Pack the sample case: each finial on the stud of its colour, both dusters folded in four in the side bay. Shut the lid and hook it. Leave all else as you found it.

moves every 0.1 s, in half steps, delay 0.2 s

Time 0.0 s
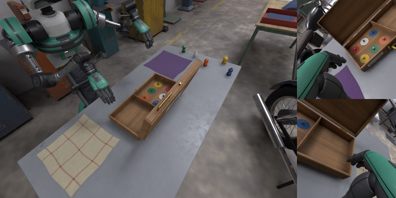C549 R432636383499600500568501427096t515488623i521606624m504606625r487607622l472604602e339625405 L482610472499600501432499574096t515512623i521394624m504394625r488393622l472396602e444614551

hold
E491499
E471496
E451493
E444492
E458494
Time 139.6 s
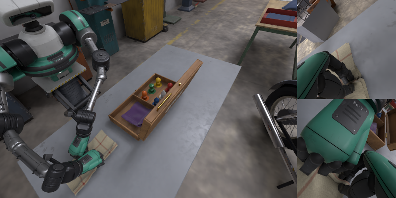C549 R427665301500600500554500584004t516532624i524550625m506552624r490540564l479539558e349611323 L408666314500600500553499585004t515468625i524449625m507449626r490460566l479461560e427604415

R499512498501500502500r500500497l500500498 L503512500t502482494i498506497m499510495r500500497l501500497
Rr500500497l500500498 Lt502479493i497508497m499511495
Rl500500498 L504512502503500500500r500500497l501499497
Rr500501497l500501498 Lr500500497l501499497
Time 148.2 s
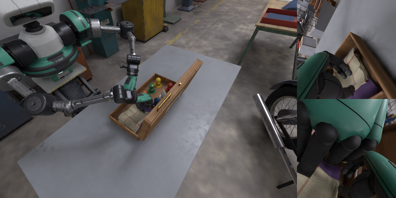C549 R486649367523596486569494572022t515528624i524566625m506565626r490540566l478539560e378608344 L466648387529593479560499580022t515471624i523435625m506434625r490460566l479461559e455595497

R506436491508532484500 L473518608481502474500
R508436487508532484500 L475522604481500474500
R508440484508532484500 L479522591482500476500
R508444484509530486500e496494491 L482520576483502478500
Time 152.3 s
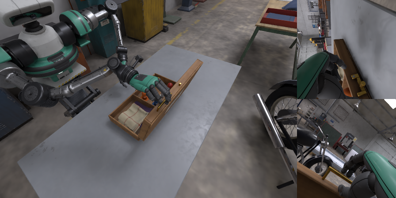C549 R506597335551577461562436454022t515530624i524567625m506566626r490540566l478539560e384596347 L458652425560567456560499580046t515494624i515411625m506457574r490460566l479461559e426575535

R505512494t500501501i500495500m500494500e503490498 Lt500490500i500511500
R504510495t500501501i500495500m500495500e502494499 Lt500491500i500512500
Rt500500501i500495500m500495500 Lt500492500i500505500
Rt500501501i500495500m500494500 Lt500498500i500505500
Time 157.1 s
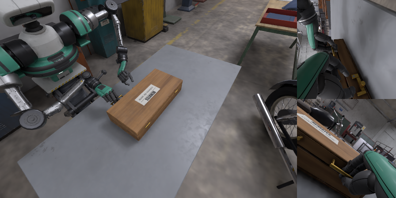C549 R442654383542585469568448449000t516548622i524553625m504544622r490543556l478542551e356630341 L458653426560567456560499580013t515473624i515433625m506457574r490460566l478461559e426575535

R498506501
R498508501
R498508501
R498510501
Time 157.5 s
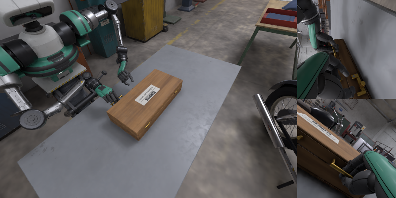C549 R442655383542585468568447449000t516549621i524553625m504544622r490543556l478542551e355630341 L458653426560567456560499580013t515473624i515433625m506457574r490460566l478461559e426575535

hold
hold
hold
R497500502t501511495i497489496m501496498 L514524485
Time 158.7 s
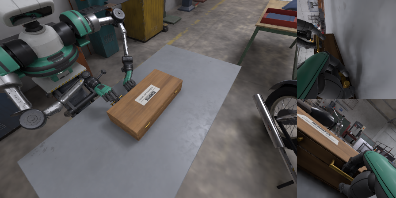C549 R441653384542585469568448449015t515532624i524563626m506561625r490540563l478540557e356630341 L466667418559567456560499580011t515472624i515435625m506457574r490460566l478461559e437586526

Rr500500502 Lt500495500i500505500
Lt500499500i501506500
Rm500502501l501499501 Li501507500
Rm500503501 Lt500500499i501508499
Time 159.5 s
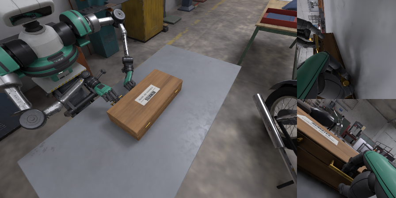C549 R440653384542585468568448449016t515531624i524562626m506561625r490540566l479539560e356630341 L466667417560567456560500580003t515468624i516443627m506457574r490460566l478461559e438587526

Rm500504500 Lt502478492m500500497r500500497l501500497
R500496500 Lm500500497r500500497
R491480504 L500494503m500500497r500500497l501500498
R483462510m500504502 L500486503m500500497r500500497l500500498
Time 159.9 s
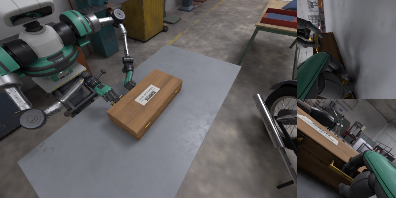C549 R441653384542585468568448449016t515531624i524562626m506561624r490540566l479539560e356630341 L466667418560567456560499580000t516464624i517450624m506457571r490460563l479461557e438587526

R477454510m500501501 L497476500m500500497r500500497l500500498
R475450504t500497500i500503500m500501500e506488491 L495466496
R474448485t500491500i500509500m500506499e497482480 L491462492m500500497r500499497l500499498
R475450466t500486500i500514500m500512500e486480468 L488464487m500500497l500499498
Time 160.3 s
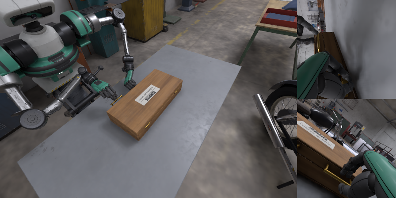C549 R437646386542585469568448449018t515531624i524562626m506565626r490540566l479539560e357629341 L467665418559568456560499580000t516463624i518452623m506457567r490460559l479461554e437586526

R476450451t500483500i500517500m500516500e476478461 L484468482
R475448444t500486500i500513500m500513500e469474458 L486474481t502481493i502512494m500499498r499499499l500499499
R476444441e466472458 L482478479t499502501i498494504m500500510r500501509l500501507
R476446441e463472460 L483482478t501493498i499497501m500500510r500501508
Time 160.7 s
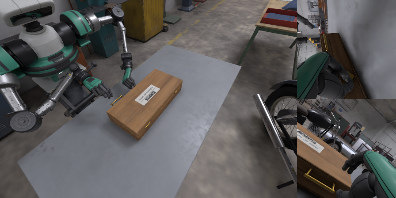C549 R432635379542585469568448449049t515515624i524579626m506579626r490540566l479539560e354625335 L465660416560568456560499580000t515463623i518456622m506457564r490459557l479460552e436585527

R476448441e461470462 L484486479t500499500i499494502m500500509r500500507
R481456452 L487490482t500492498i501502499m500500502
R489476476 L492494489t500483495i502508496m500500498r500499498l501500499
Lt501475491i503515492m500500497r500500497l501500497
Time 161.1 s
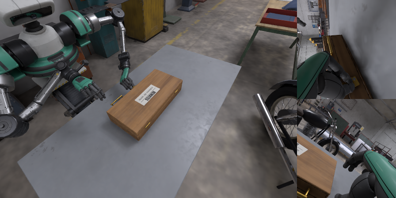C549 R427624367542585469568448449060t515509624i524584626m506584625r490540566l479539560e346619326 L462657413560567457560499580000t516467625i517453624m506457574r490460565l478461559e437585526

Lt500473490i502516492m500500497r500500497
R500500500 L500500500500500500500t499478493i501510495m500500497r500500497l501500497
Lt498489497i500501499m500500497r500500497
Lt498494498i499498500m500500497r500500497l500500498
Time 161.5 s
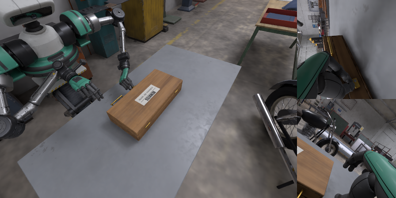C549 R427622365542585469568448449060t515509624i524584626m506584625r490540566l479539560e344618324 L462657412560568457559499580000t517464625i518455624m506457571r490460562l479461556e438586526

Lm500500497r500499498l500499498
Lm500499498l500499499
Lt499493498i501503499m500499500r499499500l500499500
R498492497 L495490494t500486495i502511496m500500501
R495482494 L493484490497502500500t501478491i504518491m500500499r499499499
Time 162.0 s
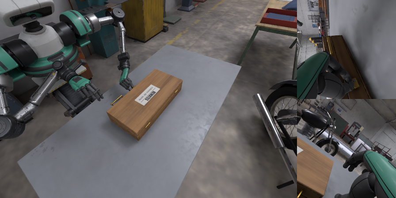C549 R427622365542585469568448449060t515509624i524584626m506584625r490540566l479539560e344618324 L462657412560568457559499581000t516463624i517450625m506456566r491459559l479460553e438586526

R495482494 L492482489i503518491m500500498r500499498l500499498
Lt499482493i503513494m500500497
L497490492499502498500t497487494i502507496m500500499r500500499l500500499
Lt496499498i500493501m500501504r500502503l500500501
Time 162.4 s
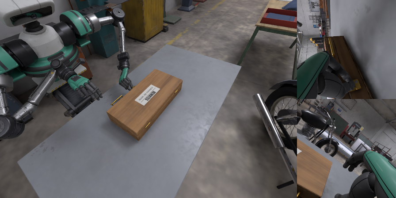C549 R426620364542585469568448449060t515509624i524584626m506584625r490540566l479539560e344617324 L461656411559568456560500580000t519462624i517453624m506456566r490458558l478459553e438586526

Lt495511499i498480502m500501509r500502507l500501504
Lt495514500i498479502m500500509l501503505
Lt493514501i498485501r500500504l501502505
Lt492511501r500500502l501501504
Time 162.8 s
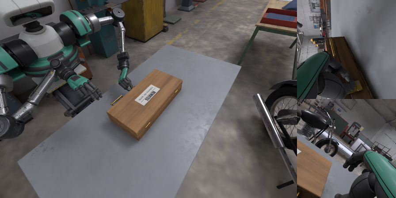C549 R426620364542585468568448449060t515509624i524584626m506584625r490540566l479539560e344617324 L461656411559567455560500580000t521464623i517445625m506457569r490460561l478459554e438586526

Lt490509501i499499500r500500502l500500502
Lt489507501
L500496500t490502501
L492498503t495497500
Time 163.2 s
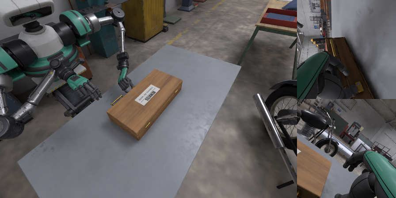C549 R426620364542585469568448449060t515509624i524584626m506584625r490540566l479539560e344617323 L460655411559567455560500580018t519476624i515431626m506456575r490460566l479461559e438586526

L483498510t497495500
L473498520t499496499i500497500
L469494528t501501499i500491500
L474488535t502508499i500486500
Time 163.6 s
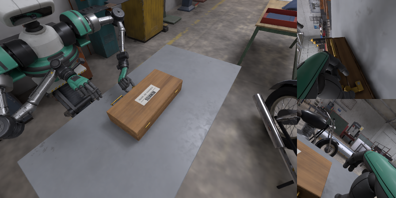C549 R426620364542585469568448449060t515509624i524584626m506584625r490540566l479539560e344617324 L460655412559567455560500580022t510481625i515431626m506456575r490460566l479461559e437585527

L489484538t504513500i500485500
L502478539t504510500i500491500
L509474538t503505500i500497500
L512476536500498500500
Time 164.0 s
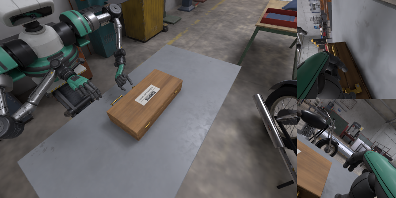C549 R426620364542585469568448449060t515509624i524584626m506584625r490540566l479539560e344617324 L455653418559567455560500580034t512486624i515417626m506456575r490460566l479461559e431579532

L512482526e503420480
L506484515500500497500i500501499e512424469
L502488513e510434467
L504486515500502500500i500501500e502444473
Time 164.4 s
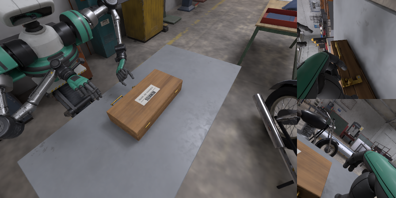C549 R426620364542585469568448449060t515509624i524584626m506584625r490540566l479539560e344617324 L457648426560567455560500580041t515491624i515414626m506456575r490460566l479461559e429564531

L505486516e498452477
L506484521i500501500
L509474536
L513464548
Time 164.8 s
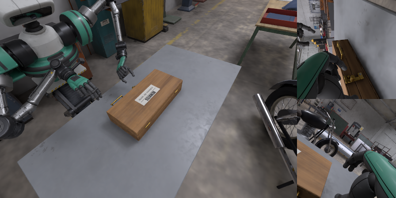C549 R426620364542585469568448449060t515509624i524584626m506584625r490540566l479539560e344617324 L458646429560567455560500580041t515491624i515415626m506456575r490460566l479461559e430551525

L509474536
hold
L503498500
hold
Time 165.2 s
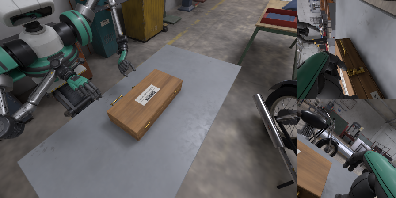C549 R426620364542585469568448449060t515509624i524584626m506584625r490540566l479539560e344617324 L460640436560567455560500580040t515491624i515416625m506456575r490460566l479461559e425537518

hold
hold
hold
hold
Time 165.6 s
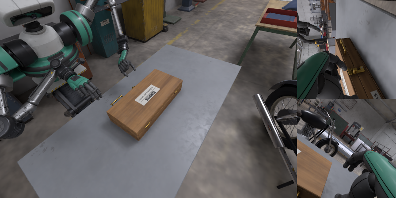C549 R426620364542585469568448449060t515509624i524584626m506584625r490540566l479539560e344617323 L460640436559567455560500580040t515491624i515416625m506456575r490460566l479461559e425537518

hold
hold
hold
hold
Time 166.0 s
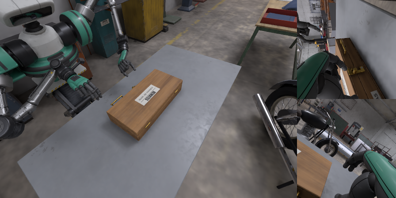C549 R426620364542585469568448449060t515509624i524584626m506584625r490540566l479539560e344617323 L460640436560567455560500580040t515491624i515416625m506456575r490460566l479461559e425537518

hold
hold
hold
hold
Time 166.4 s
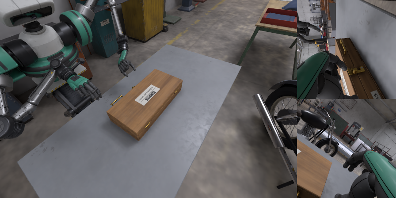C549 R426620364542585469568448449060t515509624i524584626m506584625r490540566l479539560e344617323 L460640436560567455560500580040t515491624i515416625m506456575r490460566l479461559e425537518

done
